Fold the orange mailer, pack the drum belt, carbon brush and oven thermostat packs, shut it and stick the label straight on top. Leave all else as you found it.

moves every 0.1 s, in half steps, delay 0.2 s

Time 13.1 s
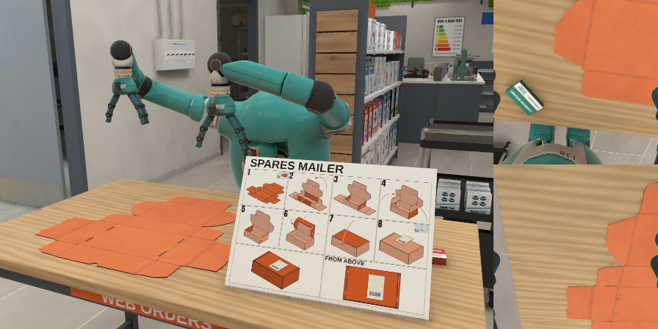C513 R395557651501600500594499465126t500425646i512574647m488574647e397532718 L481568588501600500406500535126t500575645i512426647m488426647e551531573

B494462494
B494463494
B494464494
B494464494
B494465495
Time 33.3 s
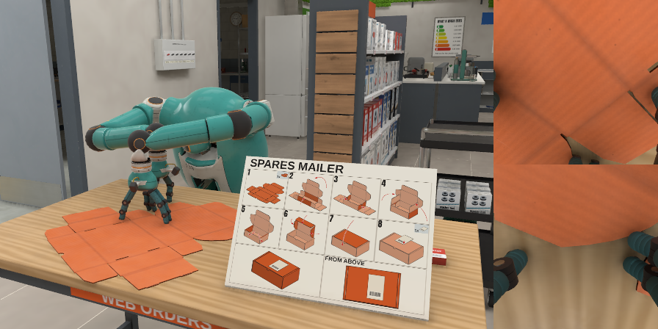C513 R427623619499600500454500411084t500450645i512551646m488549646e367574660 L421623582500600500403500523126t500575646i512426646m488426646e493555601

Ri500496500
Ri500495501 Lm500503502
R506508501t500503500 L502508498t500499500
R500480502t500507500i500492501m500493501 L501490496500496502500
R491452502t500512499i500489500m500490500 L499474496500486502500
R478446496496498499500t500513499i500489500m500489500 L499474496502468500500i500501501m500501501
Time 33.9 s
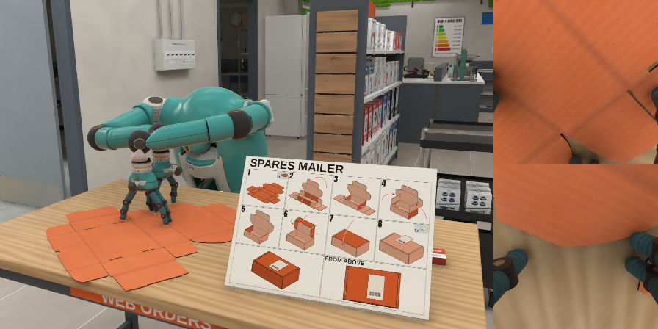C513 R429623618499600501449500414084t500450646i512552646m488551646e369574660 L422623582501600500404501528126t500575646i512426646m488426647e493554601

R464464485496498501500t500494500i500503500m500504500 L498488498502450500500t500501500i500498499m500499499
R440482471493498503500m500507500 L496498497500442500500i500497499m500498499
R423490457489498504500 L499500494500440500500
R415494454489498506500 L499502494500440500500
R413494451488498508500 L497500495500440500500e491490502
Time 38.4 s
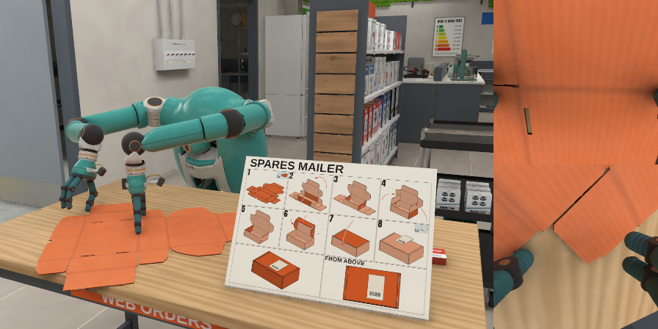C513 R365619602483592465461461416077t500455646i512548647m488548647e339570686 L419623575500600500513500401126t500576645i512424646m488425646e487554603

R561512556500500490500t500484499 L500508500500538500500i500503502
R563512553499500486500 L498508500500538500500
R566512549497500485500t500485498 L498508500500538500500t500496501i500504501
R569512543497500485500 L500508500500538500500i500504501m500502501
R572512538497500483500 L500508500500538500500
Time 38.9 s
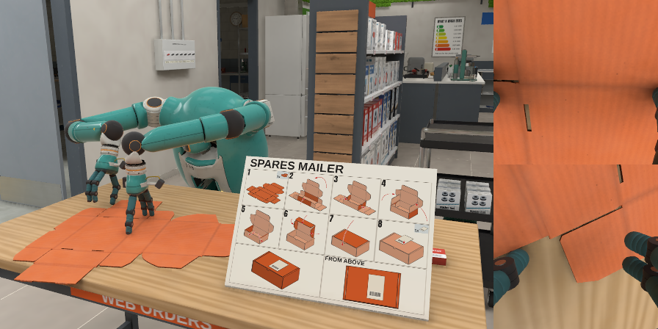C513 R381619617489593464459463417081t500450646i512548647m488548647e337572691 L418623575500600500478500403126t500576646i512424646m488426646e487554603

R575512532497500483500 L500508500500538500500
R578510527495500483500 L500508500500538500500t500498501
R574510520497500485500t500491500 L500510500498534500500i500504502
R547510511498500489500t500493500 L500510500498522500500
R520510504t500496500 L500510498500508500500t500499501m500502502
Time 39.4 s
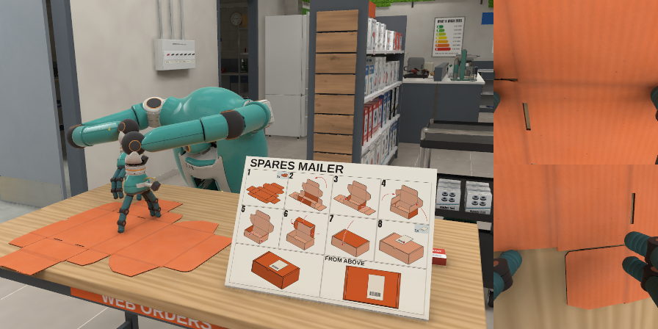C513 R400619625502592461454467417087t500444644i512548647m488548647e338577690 L418623575500600500445500416126t500574646i512426646m488426646e487555603

Rt500497500 L500510498
Rt500498500
R506508499t500499501 L502510498500502500500
R518508499496502497500t500500501 L500510498500508500500t500500499
R535508500495502493500t500500501 L500510500500516500500m500502500
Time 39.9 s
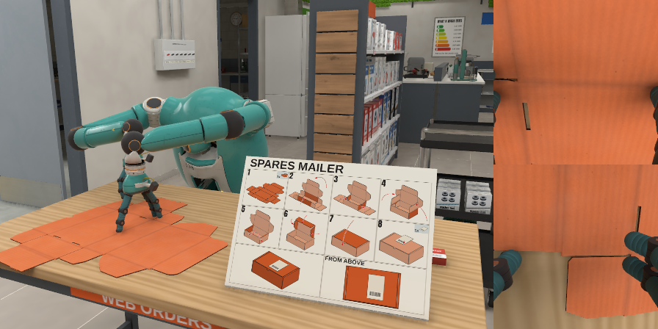C513 R404619626505592462454468417087t500445645i512548647m488548647e340579689 L418623576500600500440500420126t500574646i512426647m488426647e487555603

R555508502496500491500t500500501 L502510500498526500500
R571508499496500487500t500501500 L502508500498534500500t500501500
R576508494495500485500 L500508500500536502500
R575508490495500485500 L500510500500536502500
R574508485494500487500 L500510500498536500500
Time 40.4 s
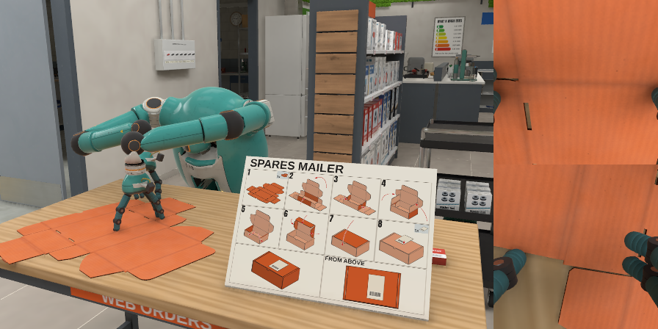C513 R415619627512591460452470418083t500448646i512548647m488548647e344583684 L419623576501600500426501432126t500575645i512427647m488426647e487555603

R573508479494500487500 L500508500498538502500i500502500
R572508473497500485500t500499500 L502508500500538502500t500499501m500501500
R571508469497500485500 L502510500500538502500t500498501
R568506464494500487500t500501500 L500510500500536502500
R565506459494500487500t500502500 L500510500500536502500m500500501
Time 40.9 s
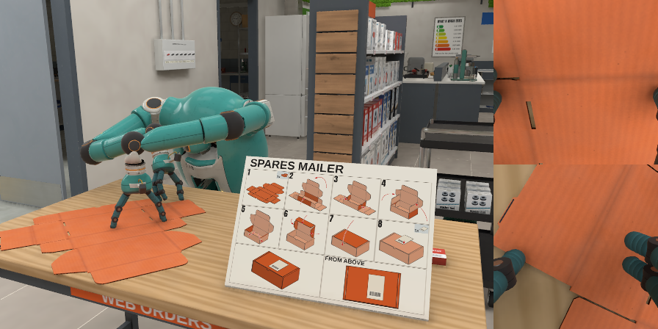C513 R436620622526587458448475418084t500448645i512548647m488548647e355590676 L419623576501600500407501465126t500576645i512427647m488427647e487555603

R562506453495498485500t500503500 L502510500500538500500m500500501
R558506450495498485500 L502508500500538500500i500502501
R553506445494500487500t500504500 L502508500500538502500
R550506440494500487500 L502510500500538502500i500501501m500502500
R546506437496498489500t500505501 L502510500500538500500
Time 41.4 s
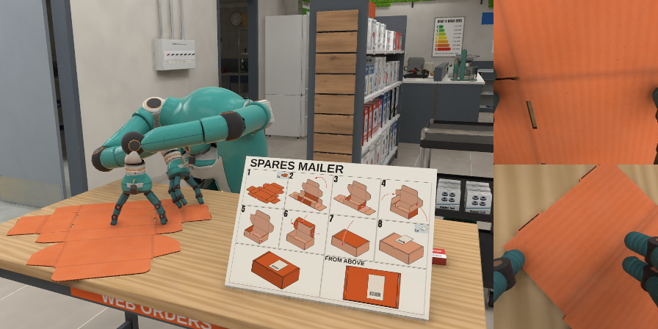C513 R454621610538581455447479418084t500447645i512548647m488548647e367596669 L419623576501600500400501498126t500576645i512427646m488425647e487556603

R543506435496500491500t500505501 L500510500500538500500t500498500
R537504432t500505501 L500508500500536502500
R533506433498500498500t500505501 L502510500500536502500m500502501
R525506442t500505500 L502510500500530500500
R514506456t500505500 L502508498502522500500t500499501m500503501
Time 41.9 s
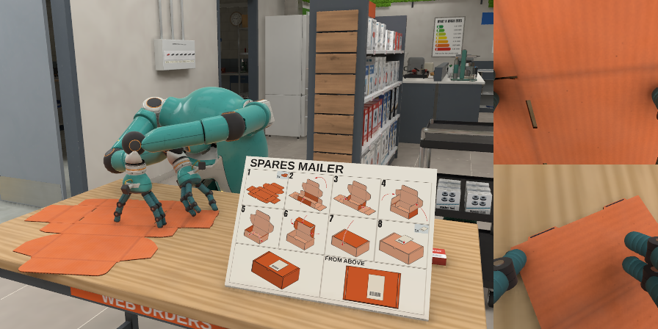C513 R465622595544577454446482418083t500449646i512548647m488548647e380596663 L418623576500600499404501529126t500575645i512426647m488425646e488556603

R506506477498502502500 L500508498502512500500
Lm500503501
hold
R497504495
hold
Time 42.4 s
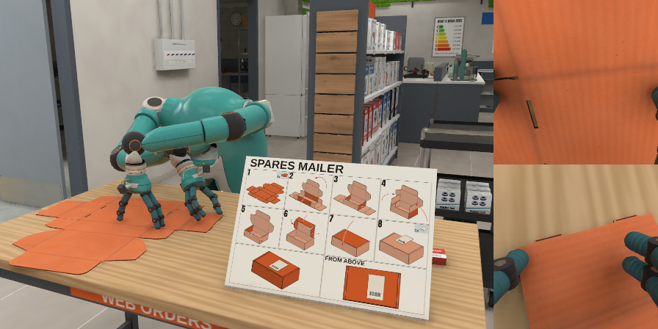C513 R469622586545577454446483418081t500451645i512548647m488548647e387593659 L419623576501600499411501545126t500575646i512426647m488426646e488556603

hold
R498506498
R498498500 Lm500503502
R500472508t500503501 L502510500
R501450516t500501500i500495498m500494498 L502502500
R494454523501500504500t500498500i500488490m500488490 L500476502
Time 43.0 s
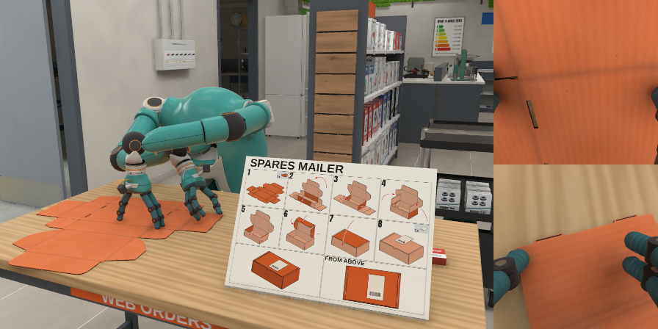C513 R469621586545577454446482418080t500452646i512548647m488548647e387593659 L419623576500600499411501545126t500575646i512426647m488426646e488556603

R480470531504500509500i500488488m500488488 L495452505t500494500i500506500m500506500
R461484546508500514500t500500499i500492493m500492493 L487446516t500489500i500511500m500511499
R445494557513500519500t500512499i500497502m500497502e456480506 L479458527500498500500t500489499i500510499
R438498562515498519500t500504499i500497494m500497494e454476508 L471470533t500491499i500510499m500509499
R438498562514498521500t500507492 L469478537500498500500t500494499i500503499m500503499
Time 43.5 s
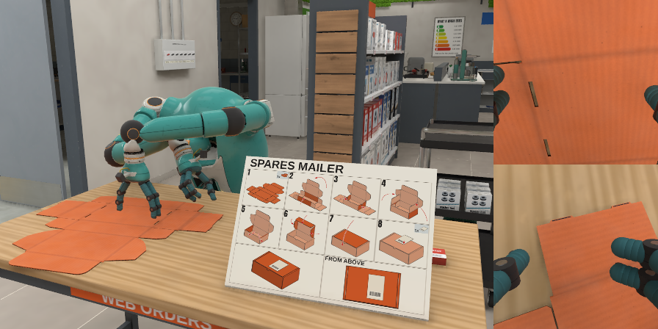C513 R463612595538582457447481417066t500452645i512535637m488535636e383589658 L417614578500600499411500545114t500566646i512435647m488436648e488552603

R438498562514498521500t500507488i500498494m500498494 L466480538t500499501i500501500m500501500
R438498562514498521500t500504492i500499498m500499498 L468480539502498500500t500490502i500511501m500511501
R438498562514498521500t500503493 L469480537t500501500i500502500m500501500
R438500562514500521500t500502496i500499499 L471484533500498500500t500494501i500507501m500506501
R438500562514500521500t500503495e461472515 L484492519t500503498i500496499m500496499
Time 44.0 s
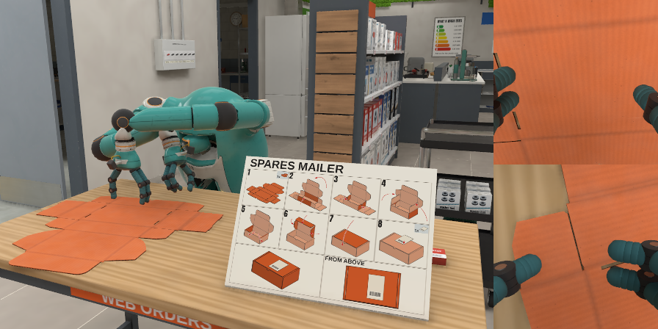C513 R445611612522592468452482414051t500464635i512532631m488531631e371584661 L408607588500600500410500543094t500556647i512445647m488445647e482548605

R438498562514498521500t500504498i500499499m500498499e452452516 Lt500502499
R438498562514498521500t500508500i500493498m500493498e450436517 Lt500503499
R440500562515498519500t500501500i500501500m500501500e454434520 Li500498500
R440498562515498519500t500499499m500502500e457438523
R445500553515500517500e468456520 L500500500
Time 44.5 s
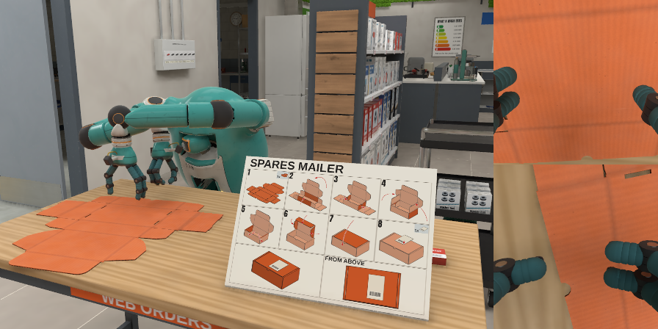C513 R427611629504598480456483412040t500470631i512528630m488528630e359573666 L405606592500600499409500542099t500558646i512443646m488443647e478547607

R468500529508500510500
hold
R500500500502500502500
hold
hold
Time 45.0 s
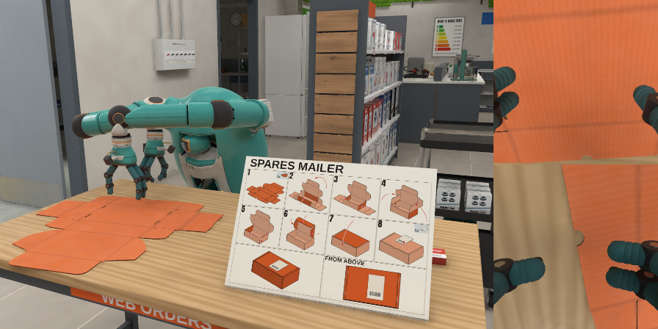C513 R418610639494599487458486410046t500468629i512531630m488531630e352564670 L405606592500600500409500542099t500559646i512442647m488443646e478547607

B500499501
B502494505
B504486512
B506479520
B508473524
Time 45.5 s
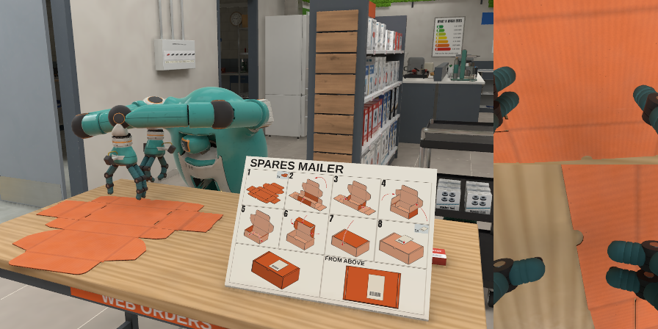C513 R418610638494599487459486410046t500468629i512531630m488531630e351564669 L405605591500600499409500541099t500559646i512442647m488443646e478547607

B508471526
B508473525
B507477522
B505483515
B502491508
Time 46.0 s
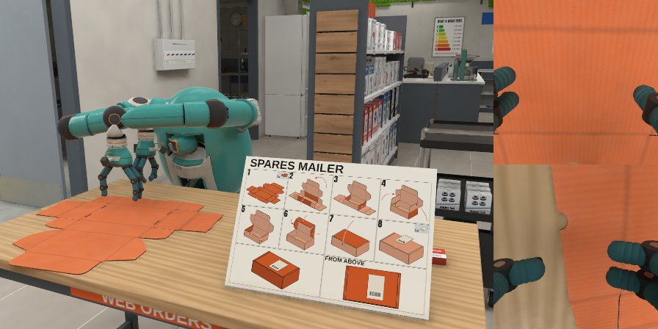C513 R410610636495599487468486406046t500468629i512531630m488531630e342564661 L402606588500600499406500533099t500559646i512442647m488443646e474547610

hold
hold
hold
hold
L498500500
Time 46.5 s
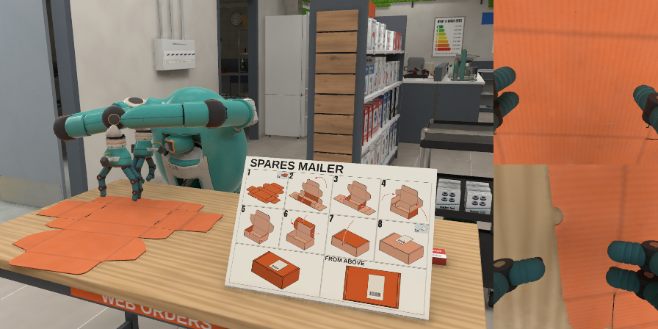C513 R409610635495599487470486406046t500468629i512531630m488531630e340564658 L402606587500600500405500531099t500559646i512442647m488443646e473547611

hold
hold
R498528498 L502520498
R497556495 L505542497
R497566495 L505552497
R499558496 L505548497
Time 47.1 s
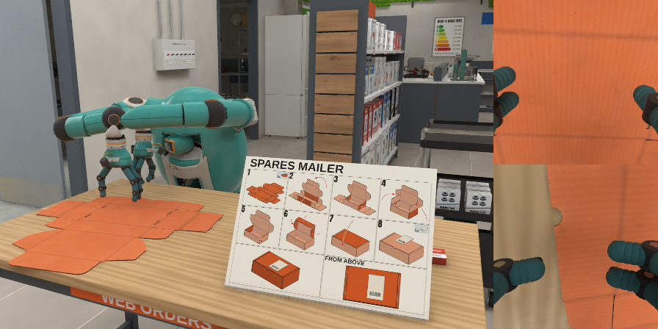C513 R409613635495599487470486406046t500468629i512531630m488531630e339565658 L402607587500600499405500531099t500559646i512442647m488443646e473548611

R498536498 L504548499
L506546499
L502528498
hold
R500500502
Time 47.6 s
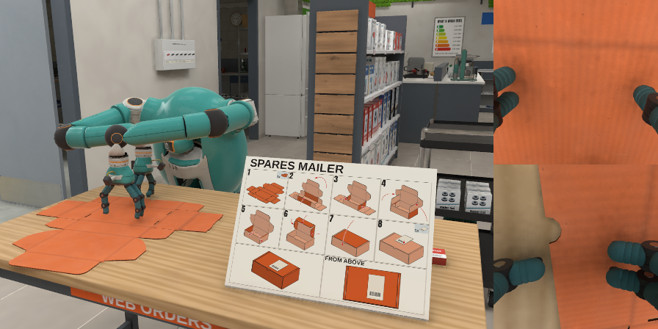C513 R408625634495599487470486406046t500468629i512531630m488531630e339573660 L403619586500600500405500531099t500559646i512442647m488443646e474555610

hold
R500500500 L500500500
L500506500
L500512500
L500514500
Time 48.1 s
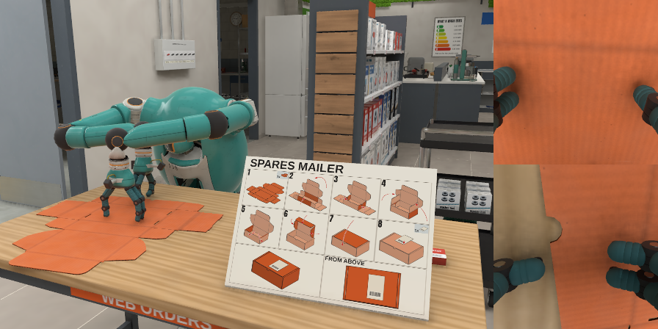C513 R408625635495599487470486406046t500468629i512531630m488531630e339573660 L404622586500600500405500531099t500559646i512442647m488443646e474555610

L502518500
L502524500
L502528500m500501501
L502534500
L502538498
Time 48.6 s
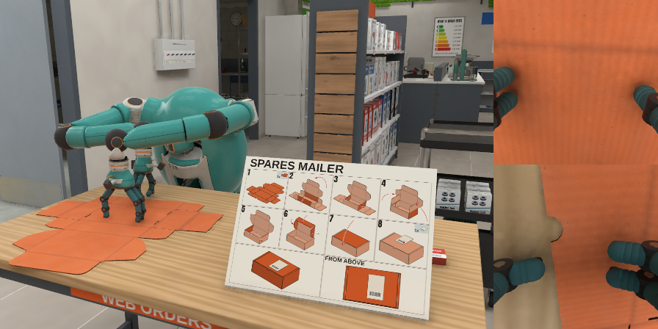C513 R408624635495599487470486406046t500468629i512531630m488531630e339572660 L404622586501600499405501531100t500559646i512442646m488442646e473556611

Li500502500
Li500503501m500503502
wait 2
R501502496 L504540499i500504501m500504502
R503502494
R503504493 L504542499
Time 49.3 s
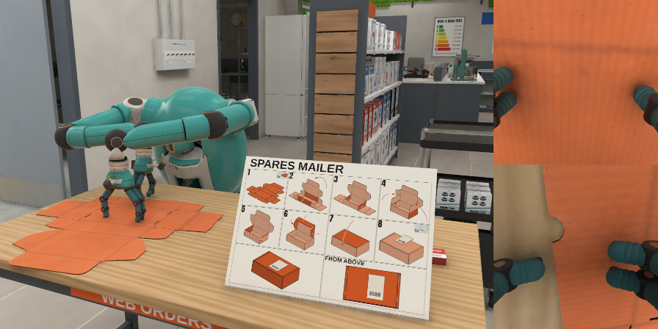C513 R408624635495599487470486406046t500468629i512531630m488531630e339573660 L403623586501600499405501531101t500558645i512441646m488441646e473556611

R503504493 Li500505501m500505502
R503504494 Lt500501501
R501508494 Lm500505503
R499510496 Li500505502
R499510496 Lm500505503
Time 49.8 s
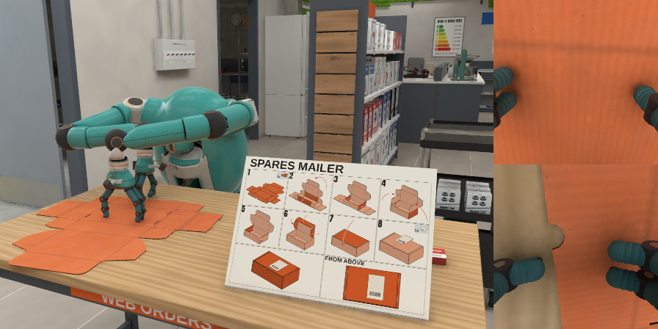C513 R410625635495599486470486406046t500468629i512531630m488531630e340573659 L403623586501600499405501531101t500559645i512441646m488441646e473556611

R499510496 Li500505501
R499512496
R499502496 Lm500506502
R499500496t500499502
hold
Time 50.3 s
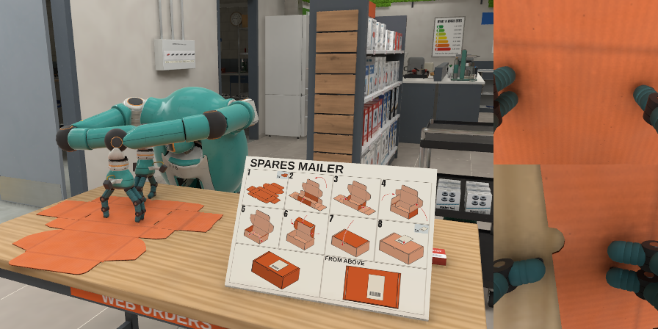C513 R410627634495599487470486406046t500468628i512531630m488531630e340574659 L403622586501600499405501531100t500559646i512442647m488442647e473556611

hold
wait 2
R496502487
R491502472t500499501
R490502468 Lm500506501
R493502474
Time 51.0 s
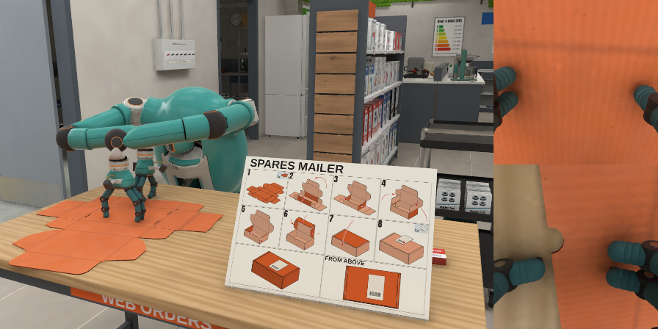C513 R410626634495599487470486406046t500468629i512531630m488531630e340574659 L403622586501600499405501531100t500559646i512443647m488442647e473556611

Rt500504500
R494506487t500507500 Lt500499500i500503500m500506502
R494506487t500509499
R495506485t500510499
Rt500511499
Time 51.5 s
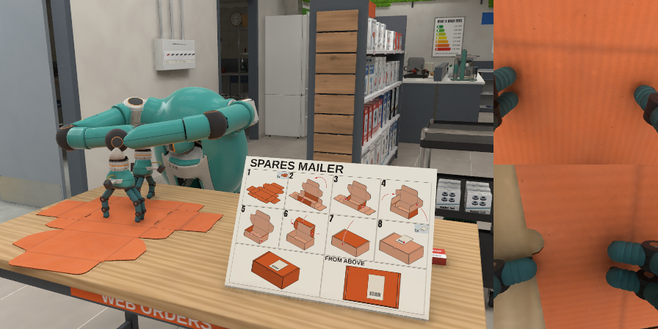C513 R409626631496599488470487405053t500461630i512531630m488531630e340573659 L404622586501600498405501531100t500559646i512443647m488442646e473556611

Rt500512498 Lm500507502
R495504483t500513498 Li500502501
R493500482t500514497
R495498483t500515497
R495494483t500516496
R495492483t500517495
R495492483t500518495 Lt500499501i500502501
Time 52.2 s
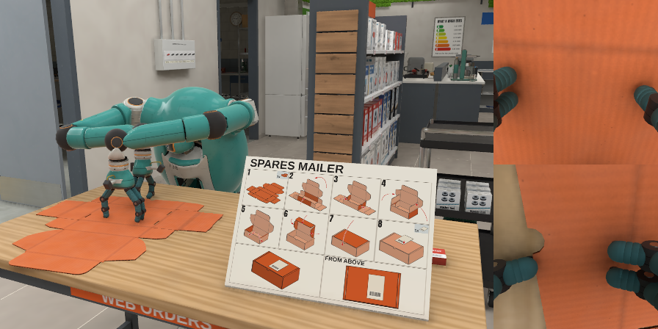C513 R409625631496599488470487405052t500462631i512531630m488531630e340573659 L403622586501600498405502531100t500559645i512443647m488442646e473556611

R495488483t500518495 Lm500508502
R493482480t500518495 L502544500t500498501i500501501
R494480479t500518495
R494478479t500518495
R492474476 L504546503
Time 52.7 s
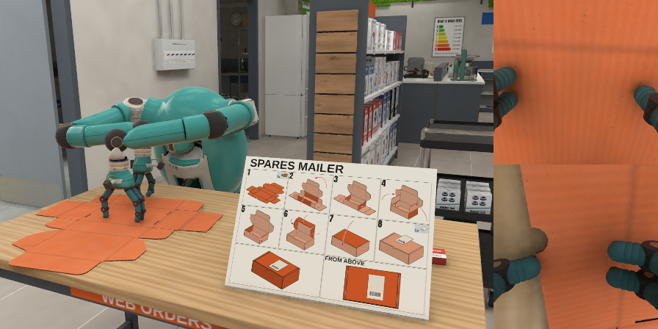C513 R409623631496599488470487405049t500465632i512531630m488531630e340572659 L403622586501600498405501530100t500559645i512443647m488442646e473556611

R491470472
R491468470
R491472470 Lm500509503
R491474470t500515494
R491478470t500512495
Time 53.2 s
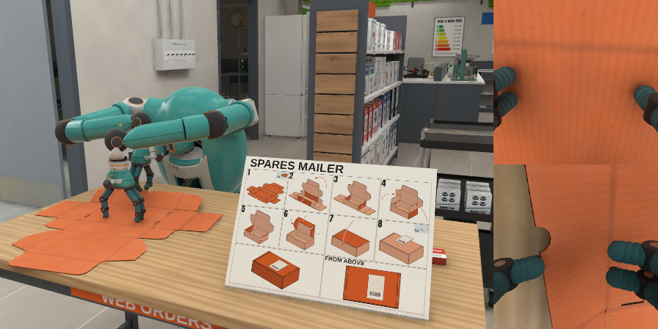C513 R408616629496599488470487405047t500467632i512531630m488531630e340567658 L403622586501600498405501530100t500559645i512443647m488442646e473556611

R492486476t500504498 Li500501500
Rt500491502 Lm500510502
Rt500488503
Rt500490502 L504544503
Rt500494501
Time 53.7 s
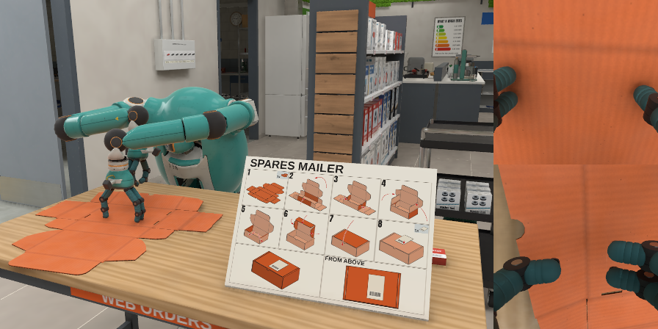C513 R407610624495599487470486406036t500478627i512531630m488531630e340564657 L403622586501600498405502530100t500559645i512443647m488442647e473556611

R500512510
R504530535 Lt500498501m500511502
R506544546496500501500 L504544503
R505544540487500504500
R505540527479500506500
